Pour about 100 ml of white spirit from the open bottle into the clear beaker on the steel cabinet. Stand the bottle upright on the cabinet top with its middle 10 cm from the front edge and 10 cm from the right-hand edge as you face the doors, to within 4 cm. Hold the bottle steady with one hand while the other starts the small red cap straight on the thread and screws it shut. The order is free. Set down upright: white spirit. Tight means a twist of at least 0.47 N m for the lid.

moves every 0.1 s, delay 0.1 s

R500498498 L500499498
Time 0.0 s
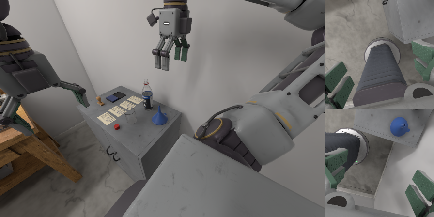C540 R508533353499600500559500581112e597503314 L431552304500600500559500581112e390511213

R500500501501500501500
R499504505503500503500e504511510
R496510512505500507500e509519512
R494517520508500511500
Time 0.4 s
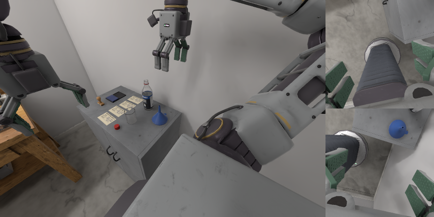C540 R507535356494600504559500581112e599507317 L431552304500600500559500581112e390512213

R492523528511500515500 L501498499
R489528535514500518500
R488531539515500520500e519530494
R488531539515500520500e518526488
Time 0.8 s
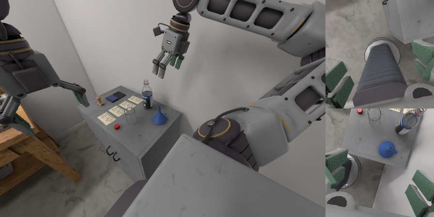C540 R502548371470593521559501581112e607520316 L431552304500600500559500581112e390511213

R488530538516500520500e516523486
R489529537515500520500e513521488
R489527536515500519500
R490528534514500518500
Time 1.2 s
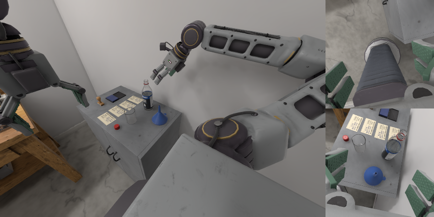C540 R497561388446574539559501581112e612529312 L431552304500600500559500581112e390512213

R490529533513500518500
R491529532513501517500
R491531528511501514500e498508513
R492532523509500511500e495510519
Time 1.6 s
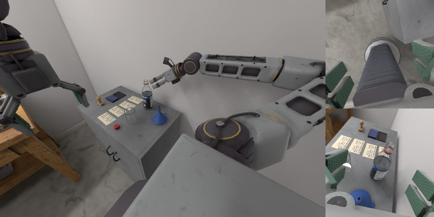C540 R492575403431552550558500581112e613534314 L431552304500600500559500581112e390512213

R492534517506500508500e494511521
R492534512504501505500e494518522
R493533508502501503500
R494529505
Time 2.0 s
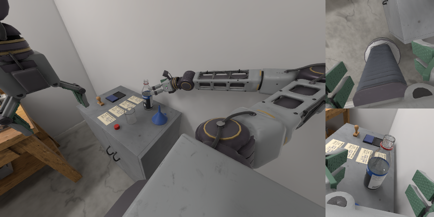C540 R488590409426543553558500581112e611541322 L431552304500600500559500581112e390511213

R496523503
R497515501
R498508500
R500502499
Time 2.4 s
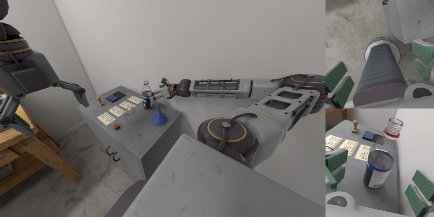C540 R486598410427542553559500581112e610548325 L431552304500600500559500581112e390511213

hold
hold
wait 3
R501497498
hold
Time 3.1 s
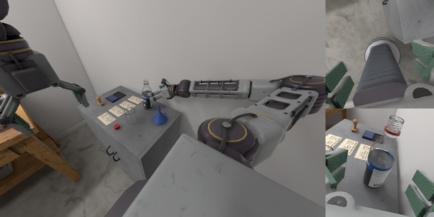C540 R487598410427542553559500581112e610548325 L431552304500600500559500581112e390511213

hold
hold
R497500501
R492504505
R485510510501499500500
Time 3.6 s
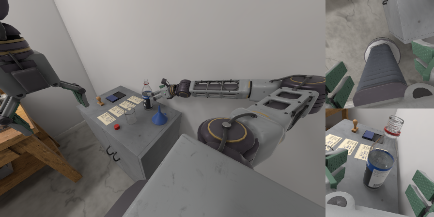C540 R486598411427542553559500581112e609549328 L431552304500600500559500581112e390511213

R480514515501499500497
R476517519
R475517520500500500494
R478514517
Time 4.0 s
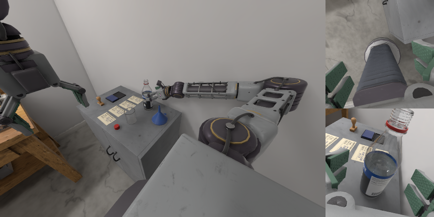C540 R476606419426542553558500582107e601556339 L431552304500600500559500581112e390511213

R483510512500501500497
R489505507
R494501503
hold
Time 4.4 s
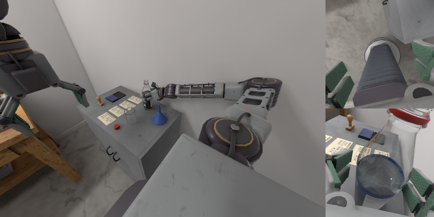C540 R470610424426542553558500581101e596558345 L431552304500600500559500581112e390511212

R500498499
hold
R500499499500500500460
R500499498500500500460
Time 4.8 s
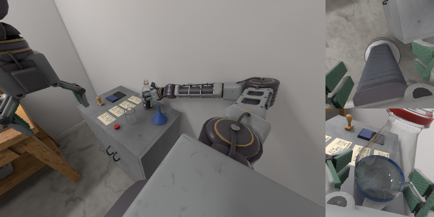C540 R469610424426542553558500581098e596559345 L431552304500600500559500581112e390511213

R500498498500500500460
hold
hold
hold
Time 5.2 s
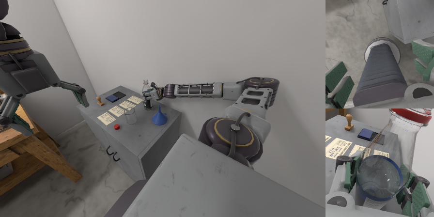C540 R469610425426542553558500581065e596559345 L431552304500600500559500581112e390511213

hold
hold
R500494499500500500493
R500489498500500500504
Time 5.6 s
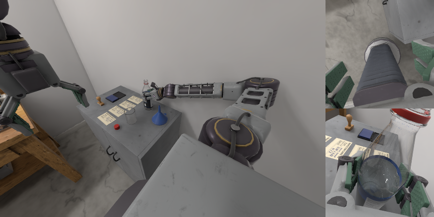C540 R469610424426542553558500581064e596558345 L431552304500600500559500581112e390511213

R500480498501499500500
R500474497502499499500
R500470496503498497500
R500472495504498495500
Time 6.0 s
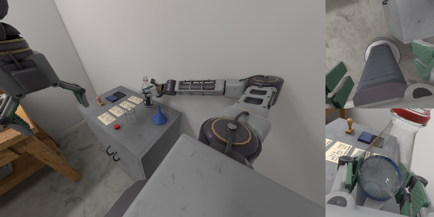C540 R469601424427543553557497582063e597555344 L431552304500600500559500581112e390511212

R500478494505496493500
R500485493506494491500
R500492492508493488500e497500503
R500496491509493487500
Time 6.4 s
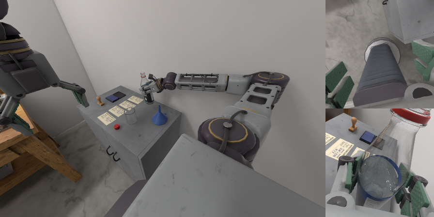C540 R469596421429549551549482585063e598553343 L431552304500600500559500581112e390511212

R499497490509493487500
R500498489509493486500
R500498490509494486500
R500500490509494486500
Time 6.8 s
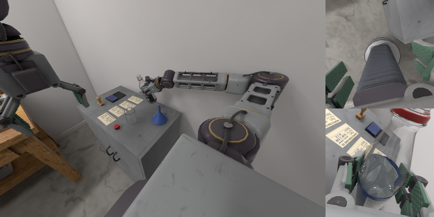C540 R469596418435556551535462586063e597552344 L431552304500600500559500581112e390511212

R500504490510495486500
R500506490510496486500
R500510490510498486500
R500512490511499486500
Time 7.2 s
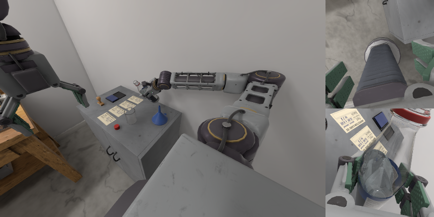C540 R469600414445561556520444580064e595552346 L431552304500600500559500581112e390511212

R500513490512499487500
R501514490511500486500
R501514490511500486500
R500513491511500487500
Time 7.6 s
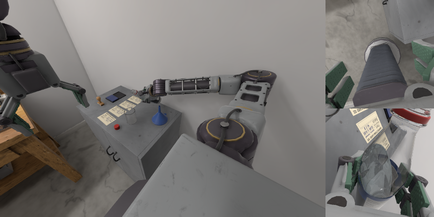C540 R469607411457561567506428569064e591553350 L431552304500600500559500581112e390511213

R500510491509500490500
R500507493507500492500
R501504495505500494500
R501502496503500496500
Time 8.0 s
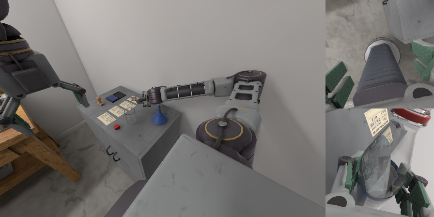C540 R469612409465558573497421561064e587555353 L432552304500600500559500581112e390511212

R501500496502500497500
hold
R500497498
hold
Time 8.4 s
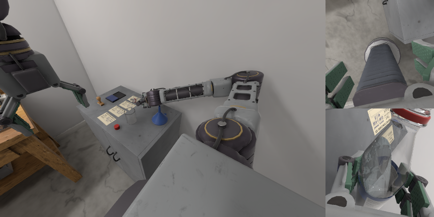C540 R469612408466558574495420560064e586555354 L432552304500600500559500581112e390511213

hold
hold
R500499498502500498500
R499502498503500497500
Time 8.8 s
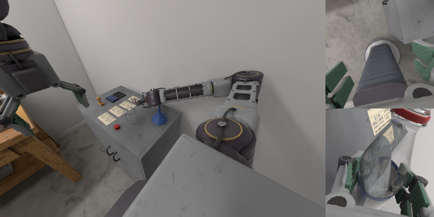C540 R469613408467558574495420560064e586555354 L432552304500600500559500581112e390511213

R498505497504500496500
R498507497504500495500
R498508498505500494500
R500508499506500493500
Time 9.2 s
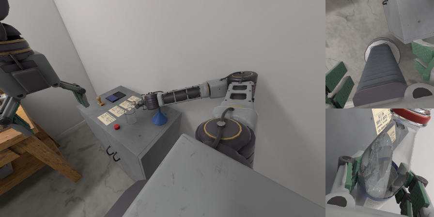C540 R468617408470556578489417555064e582557357 L432552304500600500559500581112e390511213

R500504499506500493500
R500498499505500494500
R501494499505500494500
R501492499505500494500
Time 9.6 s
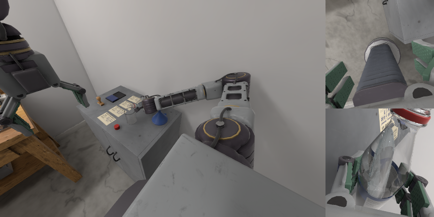C540 R468618409475552582481415549064e579559358 L432552304500600500559500581112e390511212

R501493498504500496500
R500494498503500497500
R500495498502500498500
R501495498502500498500
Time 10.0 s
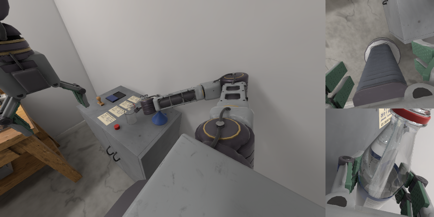C540 R468616409478550584478414546064e578559359 L432552304500600500559500581112e390511213

R501495498
R501496498501500499500
R500496499501500499500
hold
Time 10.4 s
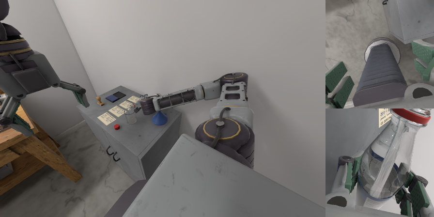C540 R468616409478549584476414545064e578560359 L432552304500600500559500581112e390511213

R500497498501500499500
R501497498
hold
R501496498
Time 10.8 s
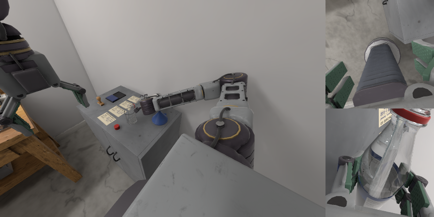C540 R468616409479549584476414544064e578560359 L432552304500600500559500581112e390511213

hold
R500496498501500499500
hold
hold
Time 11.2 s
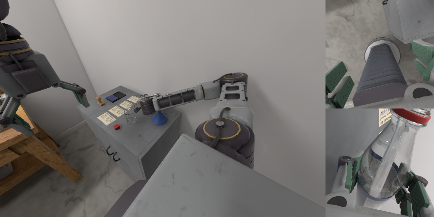C540 R468615409479549585475414544064e577560359 L432552304500600500559500581112e390511213

hold
hold
R501497498501500499500
hold
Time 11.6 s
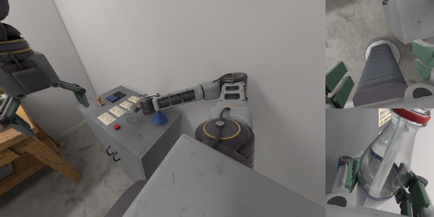C540 R468615409479549585475414544064e577560359 L432552304500600500559500581112e390511213

hold
hold
R500496499
hold
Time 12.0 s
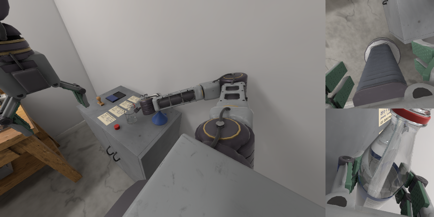C540 R468615409479549585475414544064e577560359 L432552304500600500559500581112e390511213

R500497498501500499500
R501497498
R501497498
hold
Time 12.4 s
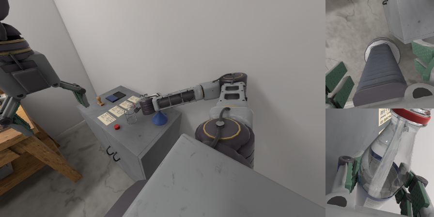C540 R468615409479549585474414543064e577560359 L432552304500600500559500581112e390511213

hold
hold
hold
hold
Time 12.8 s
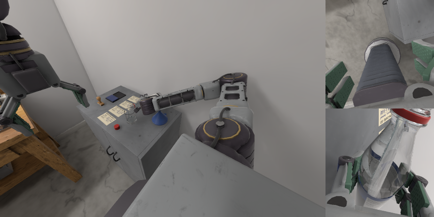C540 R468615409479549585474414543064e577560359 L432552304500600500559500581112e390511213

hold
hold
hold
hold
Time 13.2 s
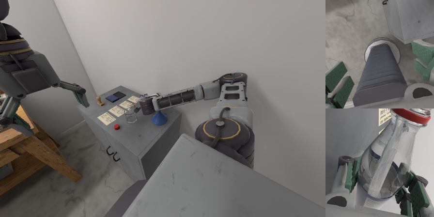C540 R468615409479549585474414543064e577560359 L432552304500600500559500581112e390511213

hold
hold
hold
hold
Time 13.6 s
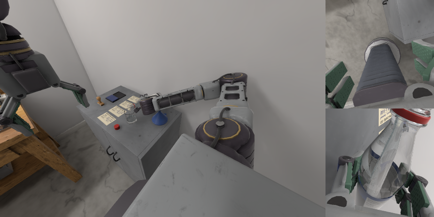C540 R468615409479549585474414543064e577560359 L432552304500600500559500581112e390511213

hold
hold
hold
hold
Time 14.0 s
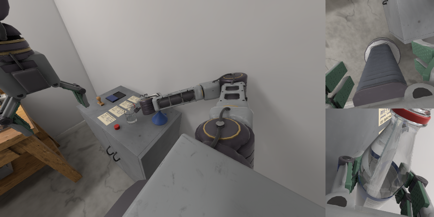C540 R468615409479549585474414543064e577560359 L432552304500600500559500581112e390511213

hold
hold
R500498498500500501500
R500498498499500502500
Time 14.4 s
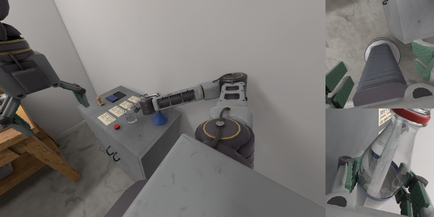C540 R468615409479549585475414544064e577560359 L432552304500600500559500581112e390511213

R500498498497500504500
R500498497495500506500
R500497497494500507500
R500494498493500509500
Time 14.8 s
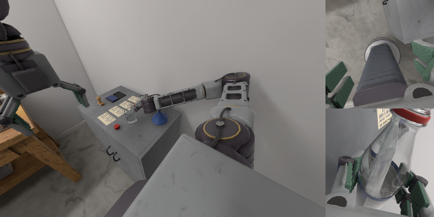C540 R468616408475553581482415550064e580558358 L432552304500600500559500581112e390511213

R501488499492500511500
R501481499490500512500
R502473498490499512500
R503467497490499512500e519494486
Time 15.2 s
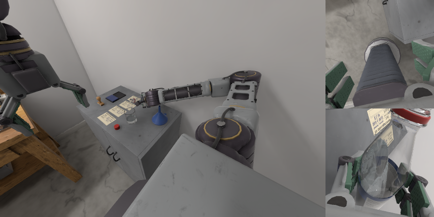C540 R468609408464559572497422563063e587554353 L432552304500600500559500581112e390511212

R503466493489498511500e518497485
R501468488489495510500
R500473482489493509500
R499476477489492508500
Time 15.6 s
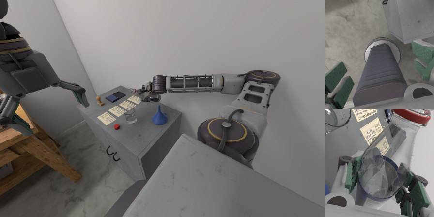C540 R469597404450564558505435576063e595552346 L431551304500600500559500581112e390511213

R498479473488490506500
R498481470488489506500
R498482469488489506500
R498483469488489506500
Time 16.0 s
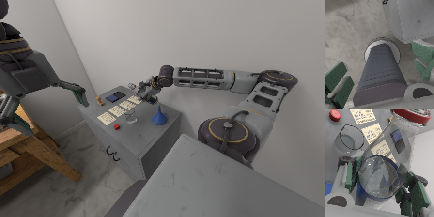C540 R468588391434567534497453588063e601550340 L431551304500600500559500581112e390511213

R497485469488489506500
R497487469488489506500e505507495
R498490469488489506500
R498493469488489506500
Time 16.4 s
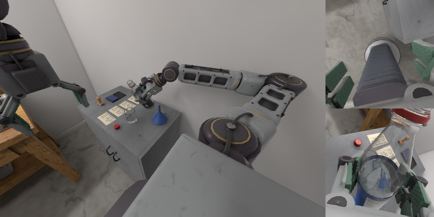C540 R466584380425565513488467594063e604553336 L431552304500600500559500581112e390512213

R498496469488489506500
R498497469487489507500
R498499469487488507500
R498499469488488506500
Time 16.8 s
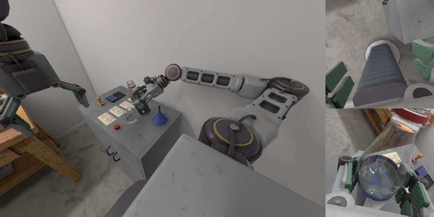C540 R465583367418556488475484595063e605555334 L431552304500600500559500581112e390512213

R499501470489489505500
R499504472489490505500
R499511477491492505500
R500518482493494503500
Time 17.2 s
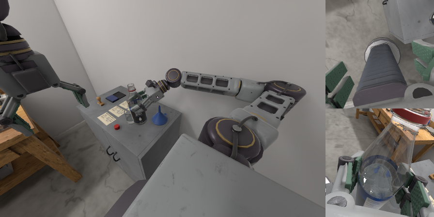C540 R465586356417546468462496593063e605558334 L431552304500600500559500581112e390512213

R500526488495496502500
R500532493
R501534496499499500500
R501531498
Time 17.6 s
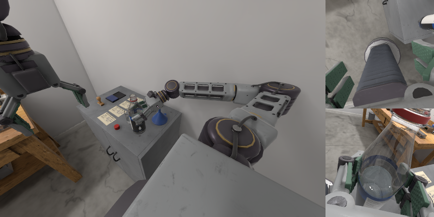C540 R464600353417542463459499591063e604559336 L431552304500600500559500581112e390512213

R501526498
R501520498
R501513498
R501507499
